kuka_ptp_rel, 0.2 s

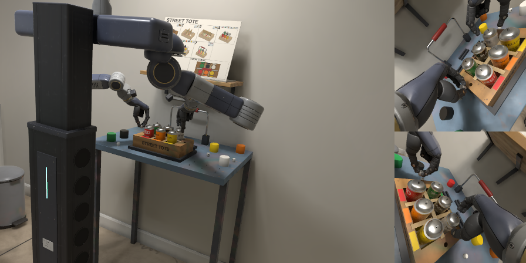R joints 57 68 -96 113 50 -48 24, 472 -88 128, 14 11 -98, 76 63 18, 52, tips 15 13 125, 23 80 125, 7 80 126, -10 40 65, -21 39 58. L joints 58 63 -99 120 37 -65 42, 435 111 107, 5 -3 -100, -90 42 -5, 5, tips 16 -37 124, 24 -56 126, 6 -59 125, -9 -40 58, -21 -40 53. Torso joints 598. Base. Camera -727 -706 460, 88 39 -25, 43 -90 11

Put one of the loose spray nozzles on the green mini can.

R: PTP_REL {A1 3.27, A2 2.37, A3 0.90, A4 -2.27, A5 6.28, A6 -0.01, A7 -4.26}
R: GRIP(30.2)
R: SET_thumb({thumb_x 0.0, thumb_y 5.1, thumb_z 0.1})
R: SET_index({index_x 0.0, index_y -6.0, index_z 0.1})
R: SET_middle({middle_x 0.0, middle_y -3.9, middle_z 0.0})
L: PTP_REL {A1 -11.64, A2 1.83, A3 8.23, A4 -2.59, A5 1.32, A6 -8.40, A7 5.80}
L: GRIP(0.0)
L: SET_thumb({thumb_x -1.0, thumb_y 0.5, thumb_z 0.3})
L: SET_little({little_x -0.3, little_y -0.9, little_z -0.9})
